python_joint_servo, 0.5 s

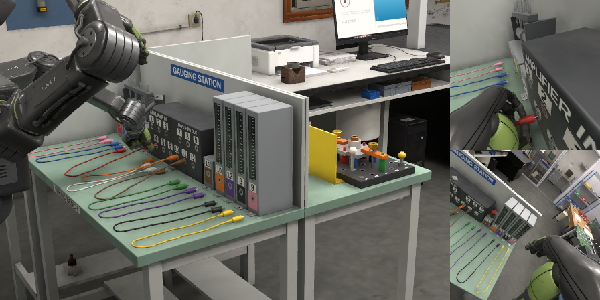R joints 142 50 -78 120 111 -105 75, 301 -167 440, 0 0 -100, 100 0 0, 96, tips 15 -12 123, 21 106 124, 4 106 125, -13 107 122, -28 104 102. L joints 91 37 -120 79 -130 76 -23, 619 359 35, 47 2 -88, 1 -100 -2, 1, tips 17 -35 106, 18 -58 108, 7 -45 63, -10 -42 56, -22 -41 51. Torso joints 380. Base. Camera -267 -1538 710, 50 81 -31, 85 -53 -3
right.servo_j([2.478, 0.865, -1.354, 2.102, 1.938, -1.834, 1.305])
right.gripper.move(0.096)
right.move_thumb(0.015, -0.012, 0.123)
right.move_index(0.021, 0.106, 0.124)
right.move_middle(0.004, 0.106, 0.125)
right.move_ring(-0.013, 0.107, 0.122)
right.move_little(-0.028, 0.104, 0.102)
left.servo_j([1.597, 0.654, -2.098, 1.379, -2.270, 1.334, -0.398])
left.gripper.move(0.001)
left.move_thumb(0.017, -0.035, 0.106)
left.move_index(0.018, -0.058, 0.108)
left.move_middle(0.007, -0.045, 0.063)
left.move_ring(-0.010, -0.042, 0.056)
left.move_little(-0.022, -0.041, 0.051)
torso.move(0.380)
base.move(0.000, 0.000, 0.000)

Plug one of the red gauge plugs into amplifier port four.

right.servo_j([2.476, 0.865, -1.355, 2.100, 1.936, -1.833, 1.303])
left.servo_j([1.589, 0.625, -2.088, 1.329, -2.258, 1.323, -0.419])
left.gripper.move(0.000)
left.move_thumb(0.021, -0.054, 0.095)
left.move_index(0.023, -0.039, 0.096)
left.move_little(-0.022, -0.042, 0.051)
base.move(0.000, 0.000, -0.001)
